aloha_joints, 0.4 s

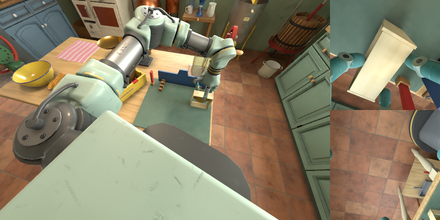R joints 128 88 -94 119 -145 165 52, 290 -461 1137, 0 0 -100, 0 100 0, 142, tips 0 -82 147, 71 41 147, -71 41 147. L joints 95 18 -108 86 -110 88 119, 533 64 919, 0 0 -100, 21 98 0, 60, tips 0 38 146, 33 -19 147, -33 -19 147. Torso joints 383. Base. Head 32 59. Camera 82 34 1401, 43 28 -86, 53 -85 0
[1.663, 0.309, -1.886, 1.504, -1.913, 1.535, 2.080, 0.43, 0.000, 0.038, 0.146, 0.033, -0.019, 0.147, -0.033, -0.019, 0.147, 2.236, 1.528, -1.637, 2.084, -2.536, 2.879, 0.901, 1.00, 0.000, -0.082, 0.147, 0.071, 0.041, 0.147, -0.071, 0.041, 0.147, 0.383, 0.000, 0.000, 0.000, 0.564, 1.033]

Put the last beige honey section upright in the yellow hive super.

[1.667, 0.309, -1.885, 1.502, -1.910, 1.539, 2.076, 0.29, 0.000, 0.035, 0.146, 0.028, -0.016, 0.146, -0.029, -0.016, 0.146, 2.236, 1.528, -1.637, 2.084, -2.536, 2.879, 0.902, 1.00, 0.000, -0.082, 0.147, 0.071, 0.041, 0.147, -0.071, 0.041, 0.147, 0.383, 0.000, 0.000, 0.000, 0.562, 1.033]
